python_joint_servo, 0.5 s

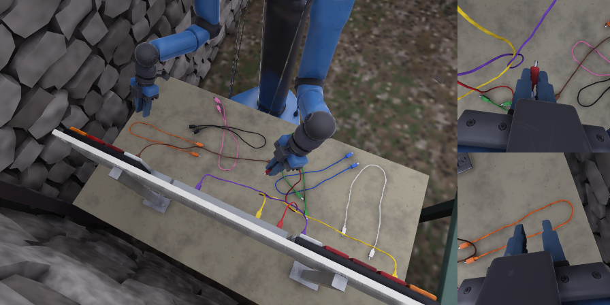R joints 1 0 119 1 -87 -1, 530 -219 155, 53 0 -85, 0 -100 0, 26. L joints 27 4 128 27 -111 -48, 470 309 223, 45 -24 -86, -57 -82 -7, 11. Torso joints 683. Base. Camera 743 393 1042, -27 -26 -93, -59 81 -5
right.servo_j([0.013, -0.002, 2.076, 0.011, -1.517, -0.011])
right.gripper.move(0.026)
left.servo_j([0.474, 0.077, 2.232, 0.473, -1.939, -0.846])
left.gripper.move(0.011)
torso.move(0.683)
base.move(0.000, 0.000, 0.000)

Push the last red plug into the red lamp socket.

right.servo_j([0.012, -0.002, 2.076, 0.010, -1.517, -0.010])
left.servo_j([0.742, 0.273, 2.071, 0.461, -1.940, -0.780])
left.gripper.move(0.000)
base.move(0.000, 0.000, -0.001)
